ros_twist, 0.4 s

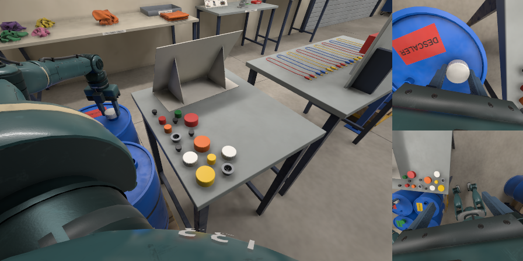R 414 47 478, 0 0 -100, 0 -100 0, 110. L 312 703 31, -1 -1 -100, 62 -78 0, 49. Base. Head 40 44. Camera 92 54 493, 55 46 -69, 64 -77 0

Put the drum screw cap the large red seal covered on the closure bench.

right_twist: {linear: {x: 0.000, y: 0.000, z: 0.000}, angular: {x: 0.00, y: 0.00, z: 0.00}}
right_gripper: {position: 0.110}
left_twist: {linear: {x: 0.001, y: 0.000, z: 0.004}, angular: {x: 0.02, y: 0.00, z: 1.96}}
left_gripper: {position: 0.039}
cmd_vel: {linear: {x: 0.000, y: 0.000}, angular: {z: 0.000}}
head: {pan: 0.00, tilt: 0.00}
